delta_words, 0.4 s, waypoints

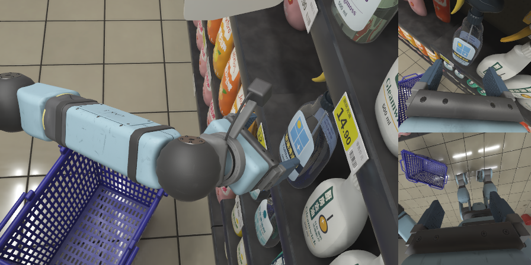R -69 434 -39, 0 100 0, 10 0 -100, 94. L 147 548 322, 69 52 51, 60 -2 -80, 84. Camera 1725, 7 85 53, 100 -9 0

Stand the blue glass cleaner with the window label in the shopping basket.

R right 0 L right 18 down 3 near 8 tipaway 2 ccw 3 tipright 1
